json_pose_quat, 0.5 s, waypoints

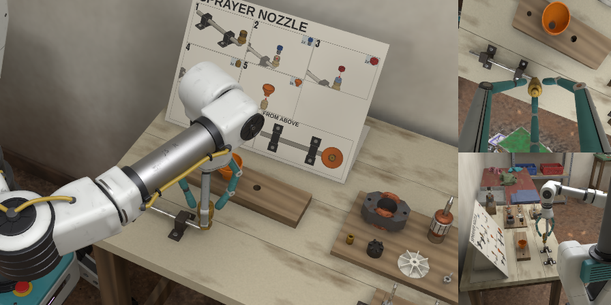R 542 18 83, 0 0 -100, 99 -12 0, 40, tips 0 -26 199, 23 13 200, -23 14 200. Camera 890 -743 1123, -26 64 -73, 91 42 5
{"arm": {"position": [0.542, 0.018, 0.083], "rotation": [0.002, 0.747, 0.664, -0.001], "gripper": 0.040, "thumb": [0.000, -0.026, 0.199], "index": [0.023, 0.013, 0.200], "middle": [-0.023, 0.014, 0.200]}}

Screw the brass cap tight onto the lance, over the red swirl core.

{"arm": {"position": [0.541, 0.018, 0.083], "rotation": [0.001, 0.499, 0.867, 0.000], "gripper": 0.022, "thumb": [0.000, -0.017, 0.199], "index": [0.014, 0.008, 0.200], "middle": [-0.014, 0.008, 0.200]}}
